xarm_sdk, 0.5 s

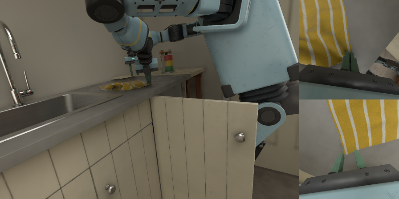R 635 -39 959, -1 0 -100, 64 77 -1, 32. L 400 141 939, 26 -43 -87, -86 -51 0, 2. Base. Camera -72 833 1064, 55 -79 -26, -83 -54 -12
right.set_servo_cartesian([635.3, -39.4, 958.8, -179.6, -0.4, 140.4])
right.set_gripper_position(250)
left.set_servo_cartesian([400.3, 140.9, 938.8, -179.9, -30.1, -59.6])
left.set_gripper_position(14)
base.move(0.0, 0.0, 0.0)

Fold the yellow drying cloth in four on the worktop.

right.set_servo_cartesian([641.5, -37.1, 955.8, -180.2, 0.1, 141.3])
right.set_gripper_position(227)
left.set_servo_cartesian([400.0, 141.0, 938.9, -179.9, -30.1, -59.6])
left.set_gripper_position(5)
base.move(-0.2, 0.0, 0.0)
